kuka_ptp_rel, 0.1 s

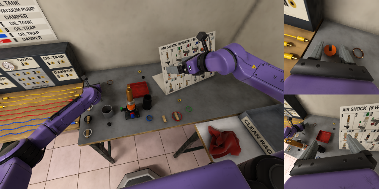R joints 86 89 105 131 64 57 7, 517 -266 288, 71 34 -62, 43 -90 0, 94. L joints 53 27 109 72 -15 58 61, 732 177 27, 86 10 -50, 12 -99 0, 53. Torso joints 763. Base. Camera 123 -16 651, 59 -13 -80, -22 -98 0

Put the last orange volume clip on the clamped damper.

L: PTP_REL {A1 -0.01, A2 -0.05, A3 -0.03, A4 -0.16, A5 -0.01, A6 -0.14, A7 0.11}
